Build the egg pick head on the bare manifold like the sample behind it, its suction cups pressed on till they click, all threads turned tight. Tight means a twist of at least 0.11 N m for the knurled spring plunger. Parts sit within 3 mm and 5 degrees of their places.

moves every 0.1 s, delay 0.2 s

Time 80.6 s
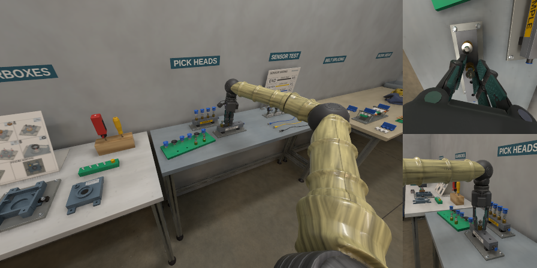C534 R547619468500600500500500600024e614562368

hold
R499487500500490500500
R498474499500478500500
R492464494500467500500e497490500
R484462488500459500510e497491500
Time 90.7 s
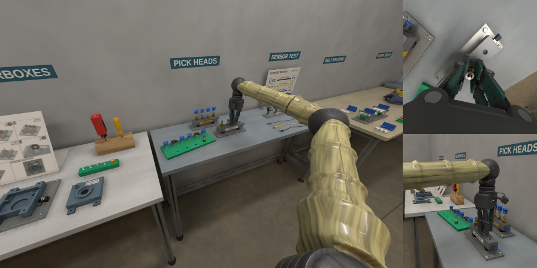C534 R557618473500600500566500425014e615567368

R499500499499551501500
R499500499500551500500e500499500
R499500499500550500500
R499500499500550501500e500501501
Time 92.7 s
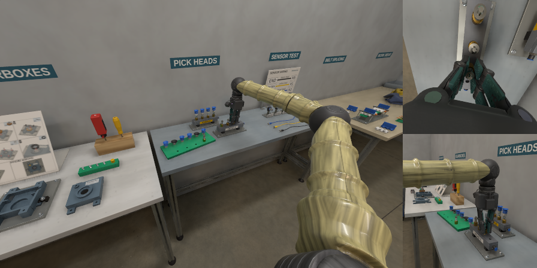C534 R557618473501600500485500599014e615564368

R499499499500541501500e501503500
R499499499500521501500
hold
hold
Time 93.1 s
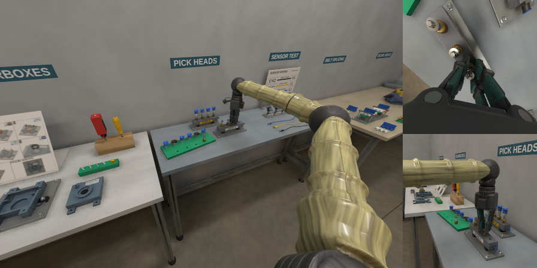C534 R557618473500600500549500587014e615565368

R499499499500500500510
hold
hold
hold
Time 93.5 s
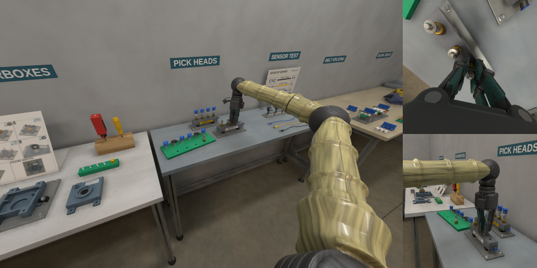C534 R557618473501600500549500587020e615565368

R500499500500497500500
R500499500500480500500
R499498499501461500500
R499497499501451500500e501502500
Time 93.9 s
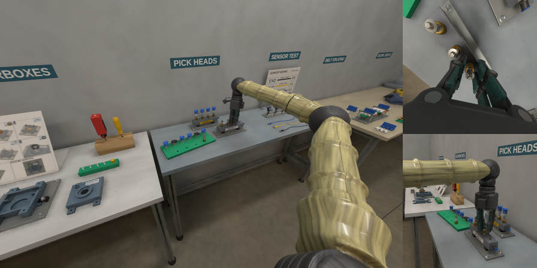C534 R557618473500600500538500593024e615564368

R500498499500450500500
R500500499500449500500
R499499499500449500500e500501500
R499498499500449499500
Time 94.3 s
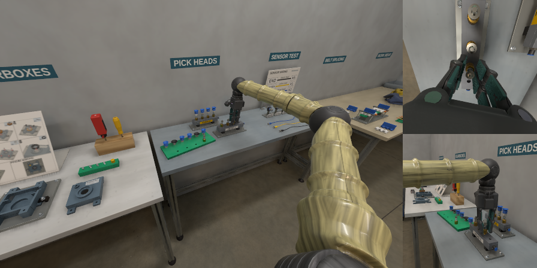C534 R557618473500600500465500594024e615564368

R499499499501449499500
R499499499501449500500e501502500
R500499499500449500500
R500500500500449499500
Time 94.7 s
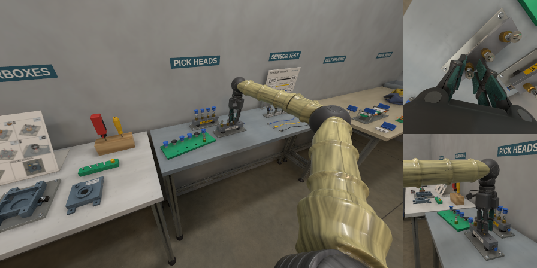C534 R557617473500600500409500542024e616565368

R499499500500449499500e499503501
R499498499500450500500
R499499499501450500500
R499499499501449500500e500501501
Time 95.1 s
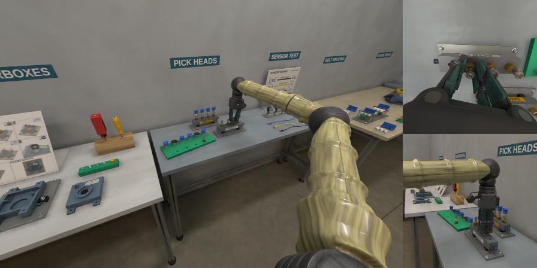C534 R557618473500600500406500467024e615566368

R499499499500449500500
R500500499500449500500
R500499499501449499500e500501501
R499499499501449499500
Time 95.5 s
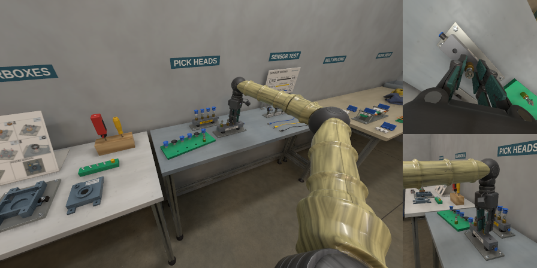C534 R557618473500600500447500415024e615566368

R499499499500449500500e500502500
R499499500500450500500
R500499500500449500500e500503500
R499499499500449500500
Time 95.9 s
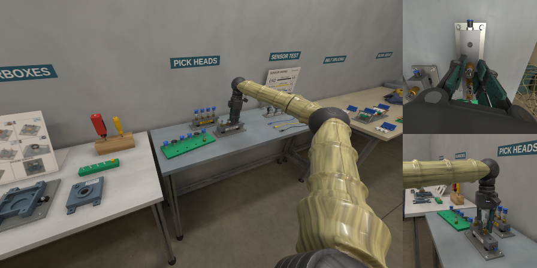C534 R557617473500600500530500405024e615566368

R499499499501450500500
R499499499501450500500e500501501
R500498499501449499500
R500499499500449499500
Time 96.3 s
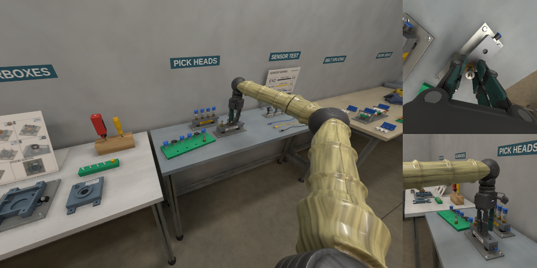C534 R557618473500600500588500453024e616567368

R499499499500457500476e500502500
R499499500500477500500
hold
hold
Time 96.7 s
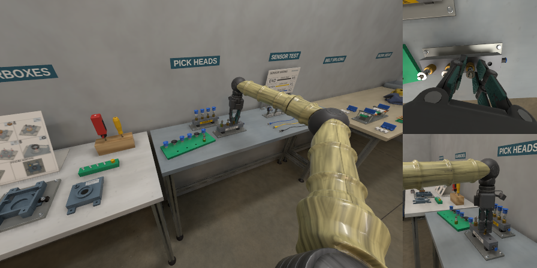C534 R557618473500600500600500510015e615567368

R499499499500509500500
R499499499500528500500
R499499499500544500500e500500500
R499499499500550500500
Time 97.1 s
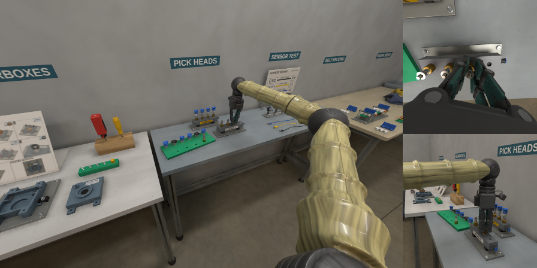C534 R557618473500600500600500491014e615566368

R499499499500551500500
R499499499500551500500e501502499
R499499499500551501500
R499499499500551501500
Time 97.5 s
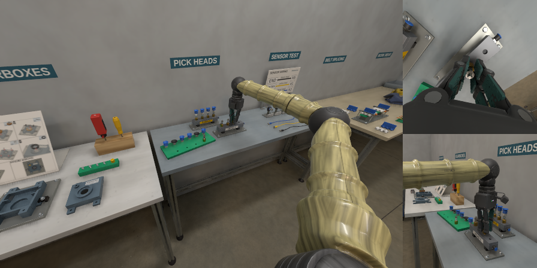C534 R557617473500600500573500432014e615566368

R499499499500551500500
R499499499500551500500e500500500
R499499499500551501500
R499499499500551501500e500502501
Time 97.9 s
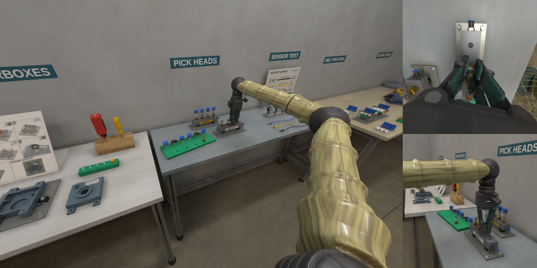C534 R557618473500600500505500400014e615565368

R499499499500551500500
R499499499500551501500
R499499499500551501500e501500499
R499499499499551500500
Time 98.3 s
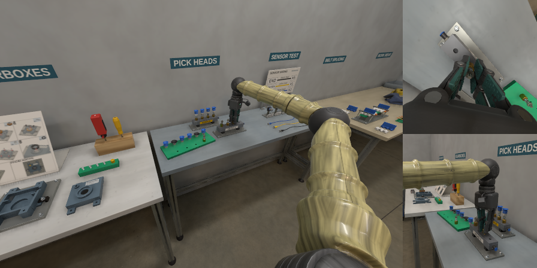C534 R557618473500600500434501425014e615566368

R499499499499550501500
R499499499500551501500e501502500
R499499499500551500500
R499499499500551501500
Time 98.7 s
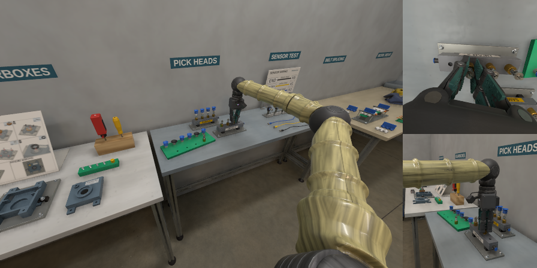C534 R557618473500600500400500503014e615565368

R499499499500551501500e501499499
R499499499500550500500
R499499499500550501500e500501501
R499499499500551501500
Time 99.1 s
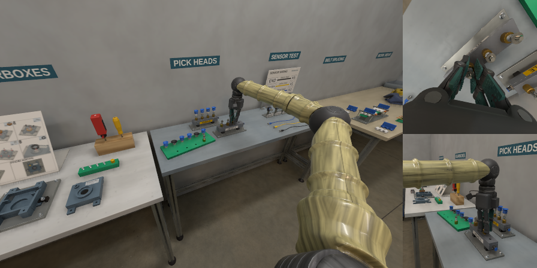C534 R557618473501600500430500571014e615565368

R499499499500551501500
R499499499500551501500e501500499
R499499499500551501500
R499499499500550501510
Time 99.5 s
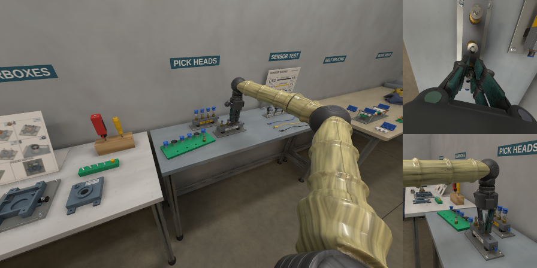C534 R557618473500600500490500599014e615564368

R499499499500535501500e500502501
R499499499500515501500
hold
R500499499500500500500
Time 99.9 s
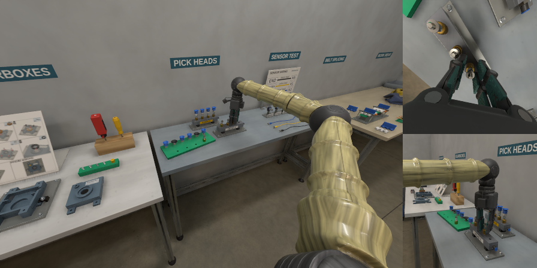C534 R557618473500600500548500588024e615564368

hold
hold
R499499499500479500500
R499499499500457500500
R500499500500449500500e499501501
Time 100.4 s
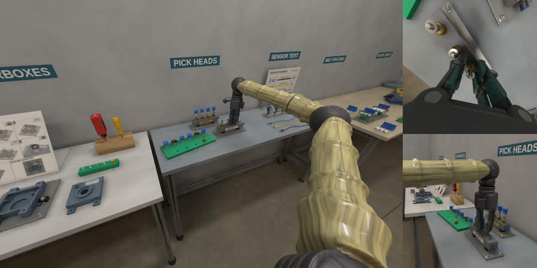C534 R557618473500600500545500589024e615564368

R500499500501450499500
R499500499501449499500
R499499499500449500500e500503500
R499499499500449500500
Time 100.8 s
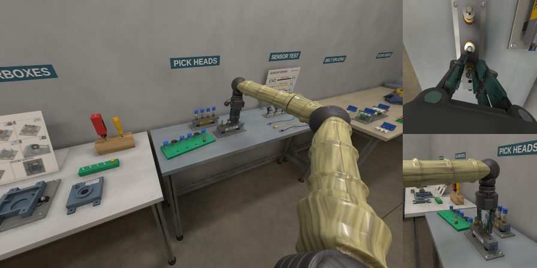C534 R557618473500600500481500598024e615564368

R500499500500449499500
R500498500500450499500e500500499
R499499499500450500500
R499500499500450500500e501502499
